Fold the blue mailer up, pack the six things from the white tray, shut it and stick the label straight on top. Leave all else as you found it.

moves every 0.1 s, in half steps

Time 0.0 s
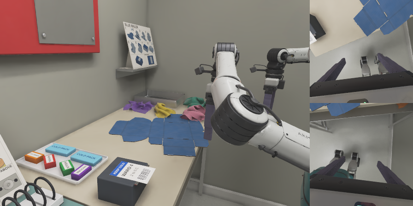C515 R628570469500600500559500581128e701502487 L554568415500600500558500581128e542531347

hold
R500496500 L500496500
R500488500e500488500 L500488500e500488500
R500476500e500474500 L500476500e500474500
R500466500e500464500 L500466500e500464500
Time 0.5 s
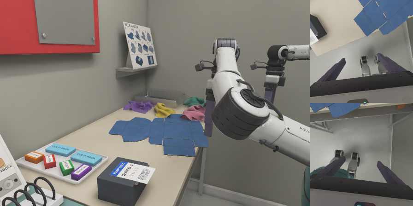C515 R628566469500600500559500581128e701500487 L554564415500600500558500581128e542528347

R500458500e500460500 L500456500e500460500
R500448500e500456498 L500448500e502454502
R500448500e500456498 L500450500e502454502
R500456500e500458500 L500456500e500458500
R500462500e500458500 L500460500e500460500
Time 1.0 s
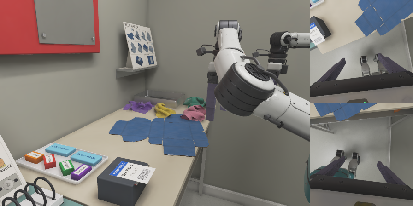C515 R628553469500600500559500581128e701488486 L554550415500600500558500581128e542516347

R500460500e500458500 L500460500e500458500
R500458500e500458500 L500460500e500458500
R500460500e500460500 L500460500e500458500
R500460500e500460500 L500460500e500460500
R500460500e500460500 L500460500e500460500
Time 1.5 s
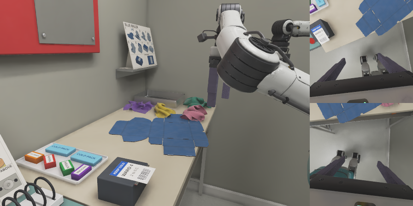C515 R628541470500600500559500581128e701476486 L554539415500600500558500581128e542504347

R500462500e500460500 L500462500e500460500
R500462500e500460500 L500460500e500460500
R500462500e500460500 L500460500e500462500
R500462500e500462500 L500462500e500462500
R500462500e500462500 L500464500e500462500
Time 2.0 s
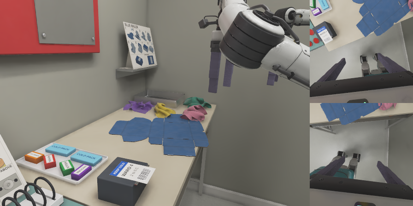C515 R628531469500600500559500581128e701465486 L554528415500600500558500581128e542493347

R500466500e500462502 L500466500e498464498
R500476500e499466504 L500476500e496470497
R500490500e500482502 L500490500e498484498
L500498500
hold
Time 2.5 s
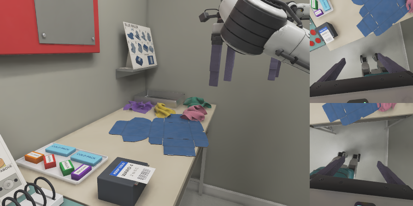C515 R628527469500600500559500581128e701459487 L554524414500600500558500581128e542487347

hold
hold
R500498500
B505500501
B516500504
B531500507
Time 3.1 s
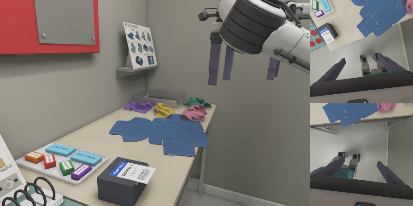C515 R627526470499600500558500581128e698459489 L553524415500600500558500581128e540487348

B543500509
B552501511
B558501513
B559501513
B555500512
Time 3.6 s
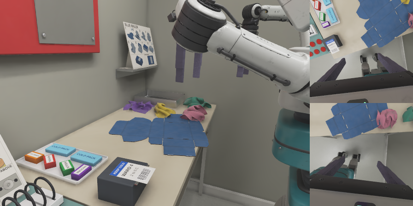C515 R601526484500600500555500584128e670459507 L529524426500600500555500584128e518487359

B548500510
B538500508
B526501506
B511500503
hold
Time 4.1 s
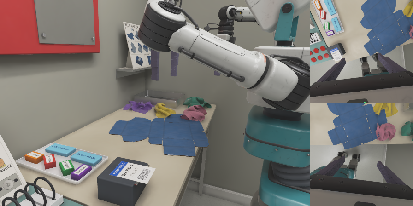C515 R579526495500600499552500585128e651459517 L509524434500600500552500585128e503487366

hold
hold
hold
hold
hold
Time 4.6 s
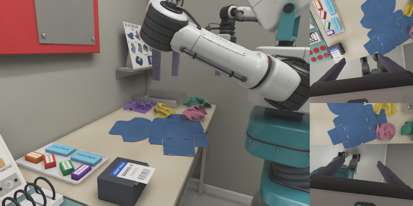C515 R580526494500600500552500585128e652459517 L510524434500600500552500585128e504487366

hold
R500500502
R499500508500502502500
R502498516499502504500
R503496525499502506500e522508503
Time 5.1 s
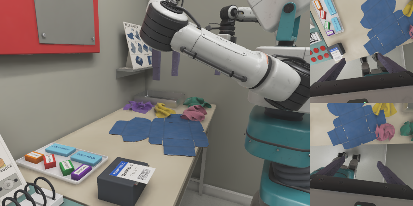C515 R580526496499600500553501585128e653460518 L510524434500600500552500585128e504487366

R504496533499504508500e528510502
R504494541499506510500e534516505
R507496549499508510500e539524507
R510498556498508512500e543530510
R514500562498508514500e547536511
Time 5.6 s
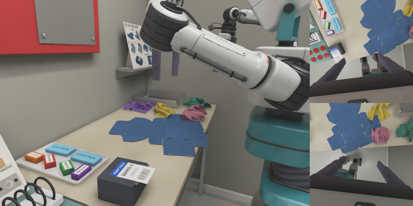C515 R581525507490599498557507582128e663466520 L510524434500600500552500585128e504487366

R515504565496510514500e549542511
R515510565494510515500e547550513
R515514565494510515500e546556516
R515520565492512515500e542564518
R514530562488512514500e536570519
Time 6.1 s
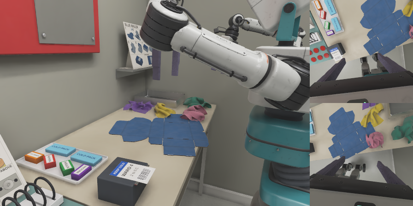C515 R585528525475596493562522575128e676481525 L510524434500600500552500585128e504487366

R506538555486510516500e528576520
R499546548484508514500
R491554539484506512500
R480562530484504510500e492584527
R467568518485500508500e478586531
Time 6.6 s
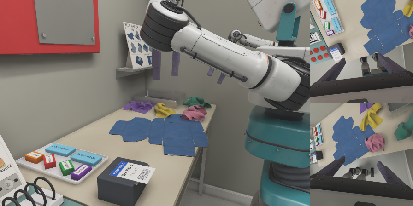C515 R584540538461590480563542565128e679504532 L510524434500600500552500585128e504487366

R457570504485494506500e466582530
R447570493487488504500e451574530 Le500500500
R438570481492484503500e442566528
R423566469496480501500e425554530
R425562461498478498500e420544525
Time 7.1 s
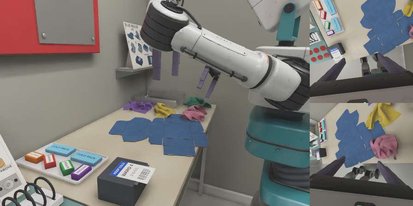C515 R568561535461585464553553567128e664524540 L510524434500600500552500585128e504487366

R427552460503476496500e416530521
R430548454507476495500e417516517
R432542454511474495500e415508513
R437536459515474494500e416498509
R442530464519476493500e417486505
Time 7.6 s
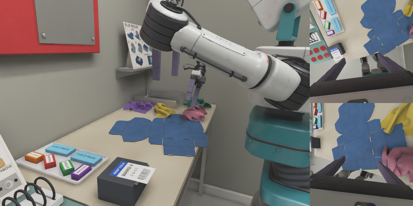C515 R549574523475589462537545581128e640528544 L510524434500600500552500585128e504487366

R450524469521476493500e421474501
R455520476523476493500e430474496
R460516484525478495500e432474493
R467512491525480495500e443466492
R472508498525484495500e451462491
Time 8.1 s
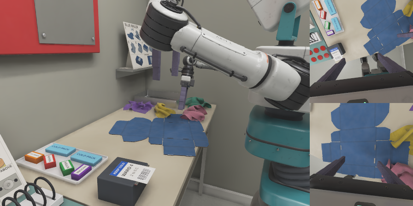C515 R537579517487597479519523596128e619521542 L510524434500600500552500585128e504487366

R473502502523486495500e453468489
R477500505521488497500e461474489
R483500506517490496500e469474490 Le500496498
R487500506515492496500e477480491
R491498505512494498500e481482491
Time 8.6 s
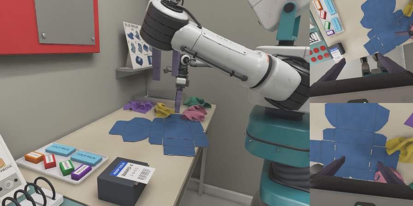C515 R531580518493600497509504600128e609513539 L510524434500600500552500585128e504487365

R493496505508496499500
hold
hold
hold
hold
hold
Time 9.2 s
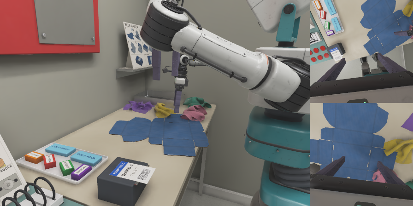C515 R530579518493600500507500600128e608511538 L510524434500600500552500585128e504487366

L494546529502488502485e502492500
L488594557505476505469e501494508
L487610565507472505500e495514524
L487608567508472503462e491530535
L485608567508472503500
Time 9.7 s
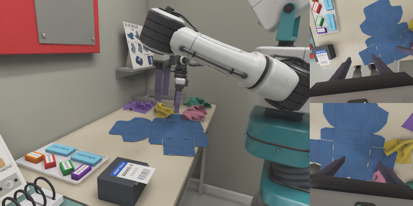C515 R530579518493600500507500600128e608511538 L507546447497600504534498594082e503489371

R500502500500500500471 L485608567507472505485
R500520500 L487608565507472505500
R500538500500498500460 L488606561507474505493
R500544500500498500460 L489602549507480505500
R500542500500500500460 L491594535505486505500
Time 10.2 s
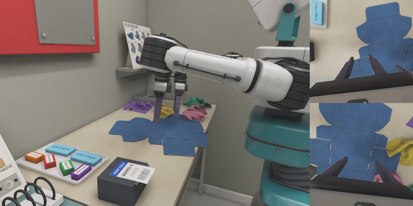C515 R530587519493600500506500600098e607514538 L503578464491599507510494599060e502502384

R500526500502500502461 L495586520504492503500
L499576506
R500500500500500500500 L500546500
hold
hold
L500500500
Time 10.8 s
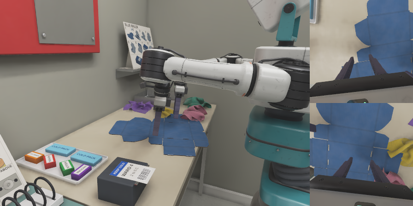C515 R530590518493600501506500600070e607516538 L503591466490599508507492599060e501510387

hold
hold
R504520499 L502512500
R508540499 L502524500
R510550499 L502528500
R508548499 L502524500
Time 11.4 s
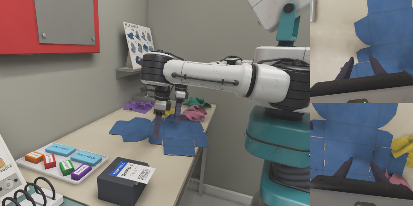C515 R532597518493600501506500600070e608519539 L503595466490599508508492599060e501512387

R506536499 L500516500
R502524498
R500520500 L500500500
R500520500
R500518500
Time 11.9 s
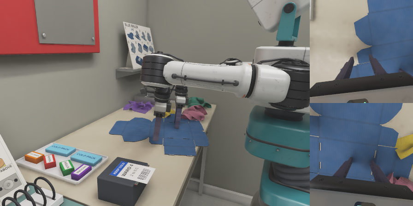C515 R532604518493600501506500600070e608522539 L503597466490599508508492599060e501513388

R500522500
hold
hold
hold
hold
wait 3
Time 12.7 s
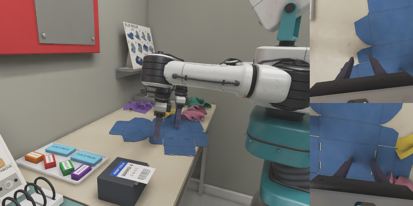C515 R532604518493600501506500600070e608522538 L504597466490599508508492599060e501513388

L495502503
hold
hold
hold
L501522506500498500500e503502508
L501540510
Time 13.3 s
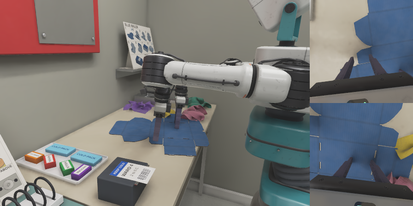C515 R532604518493600501506500600070e608522538 L503598466490599508507492599060e502513388

L501536510
L499524508
L498514512
L500504516
L501504522
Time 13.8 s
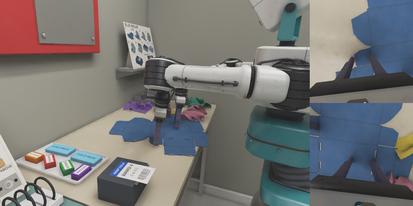C515 R532604518493600501506500600070e608522538 L504604469490599508506493600060e503516392

L500502518
L500492516
L500482516
L502474516504500499496
L503470519504500499509
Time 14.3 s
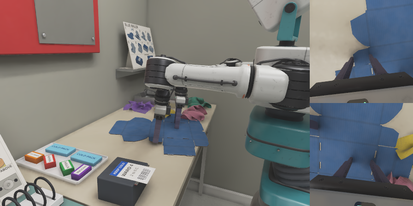C515 R532604518493600501506500600070e608522538 L503601470489599507506494600062e504515394

R502522498 L504464527
L505462537
L505464549
L506472557506500499509
L506484572
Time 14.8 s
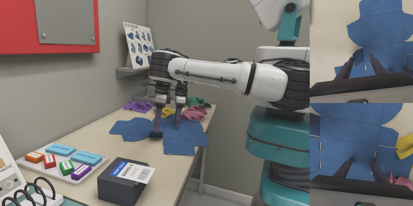C515 R532604518493600501506500600070e608522538 L504591476490599506506495600064e507511400

L507500578506500499509
L507524578
L507544570
L505560553504500501497
L503570537
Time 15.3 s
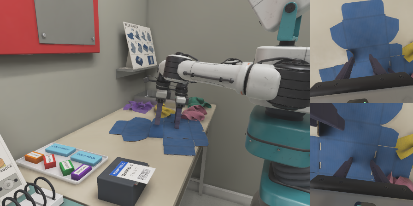C515 R532604518492600501506500600070e608522539 L506592496490599507507494600063e519516417

L498558528
L498536518
L499520510
L497502504
L497474494
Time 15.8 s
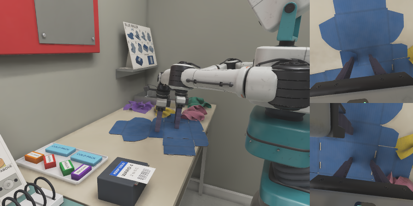C515 R532604518493600501506500600070e608522538 L505601500490599508506492599059e522521421

L497446479
L494438453500500500504
L495446435
L494468453
L498492484498500498497
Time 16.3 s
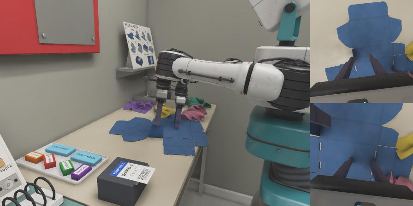C515 R532604518493600501506500600070e608522538 L505587489489599510507491599063e511511407

hold
hold
L498502502498500498509
hold
L498502502
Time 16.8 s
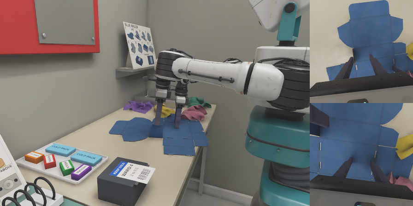C515 R532604518493600501506500600070e608522538 L505587488490599508507492599062e511511408

L498502502500500500497
hold
L498502502
L498502502500500500509
hold
hold
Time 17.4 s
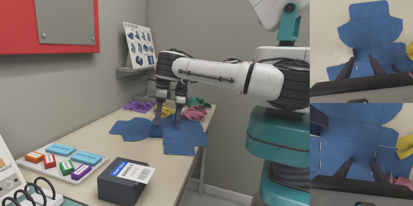C515 R532604518493600501506500600070e608522538 L505587488490599509507492599060e511511408

L493520479494500499484
L486538458488498496472
L485546460489498494500
L492546473490500497469
L496546485
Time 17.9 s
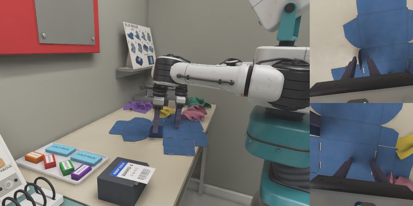C515 R532604518493600501506500600070e608522538 L503597479493600500506500600030e510515405

R502516498 L497542495498500500462
R502484498 L498526502
R502446498500500500500 L500510502
R497412504500502502500
R501408510500512500511
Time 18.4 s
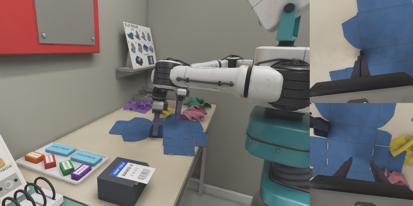C515 R533590519492600501508500600070e609518539 L502601479493600500506500600002e510518406

R507436539502544500500
R512470570502578500521
R516490587502594500500e521488507
R518496589504598501511e516488504
R518500587504600501500
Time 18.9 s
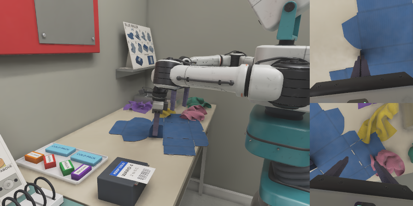C515 R536584539495600508576498564102e614513541 L502601479493600500506500600002e510518406

R518498587504600503510
R516496589504598503500
R518498587504598501511
R519500585506598501500
R519504581506594501504
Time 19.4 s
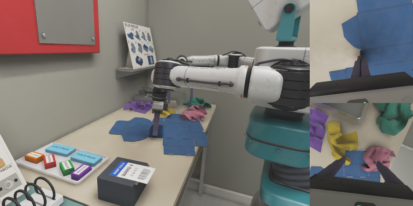C515 R541583563504599512597499475127e613513540 L502601479493600500506500600002e510518406

R514530562504572503500
R509550540504544503500
R503538519502520500500
hold
R498502500502500500500
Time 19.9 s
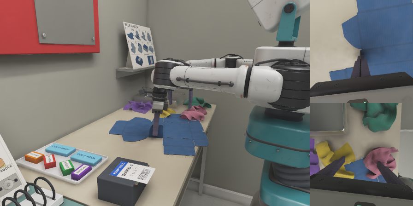C515 R543590570507599512585500447127e609517539 L502601479493600500506500600002e510518406

hold
hold
hold
R498518500
R498536500
R500546500
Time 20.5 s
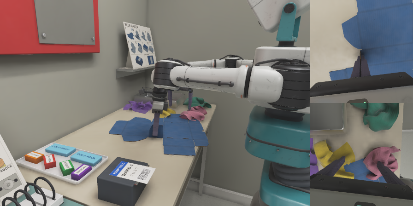C515 R543594570507599512585500447127e609518539 L502601479493600500506500600002e510518406

R500542502
R500538502
R498532500
R500530500
R500528502 L498506498
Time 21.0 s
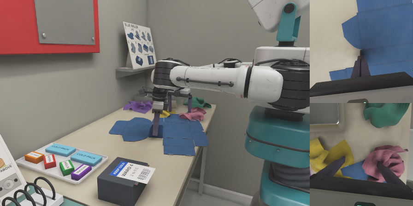C515 R543603570508599512585500447127e608523538 L502601479493600500506500600002e510518406

R500524502 L491506491500502500500
L480506481500506500500
L473506476498508500500
L472506472496508499500
L472506472496508499500
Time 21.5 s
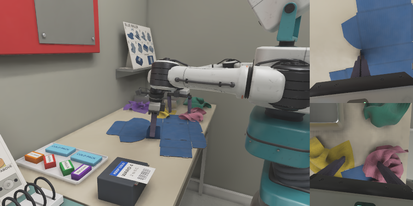C515 R543603570509599511585498447127e606523537 L499601476493600502510498600002e507518401

L468506469496508501500
L468506467496506501500
L468506467496506501500
L466506467496506501500
L468506469494506503500
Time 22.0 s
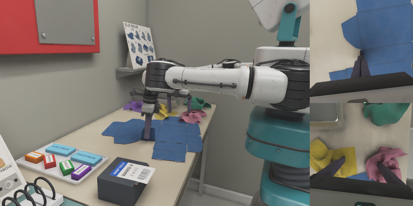C515 R542604569509599510585498447127e605523537 L493601470494600504515497599002e504518394

L477506477494506503500
L488506486
hold
hold
hold
hold
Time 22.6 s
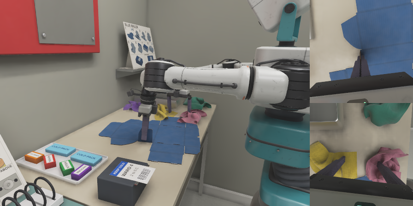C515 R542604569509599510585498447127e606523537 L490601467493600503517498598002e503518392

R505522511502498500500
R505526509500498498500 L495506493
L487506488496504499500
L478506483496508499500
R505526507501500496500 L473506478496508501500
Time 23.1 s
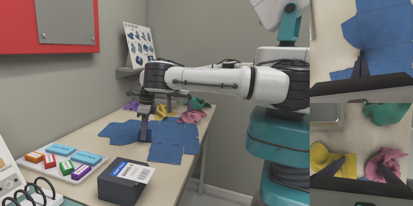C515 R542604570508599509585498447127e605524537 L488601466494600504518498598003e503518391

L471506474496510501500
L469506474494510501500
L473506476494510501500
R511526508 L473506476494510501500
L473506476494510501500
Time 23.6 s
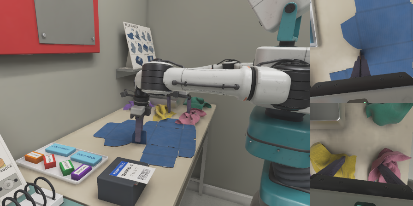C515 R541604570507599510585499448127e605524537 L483601461494600504524497597003e501518387

L480506481
hold
hold
hold
hold
L488506484
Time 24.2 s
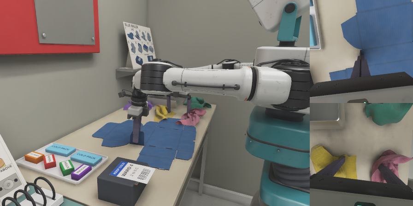C515 R541604570507599510585499447127e605524537 L481601460494600504525498597002e501518386

L483506473
L482506471e493490481
L480506467
L480506469
L480506469
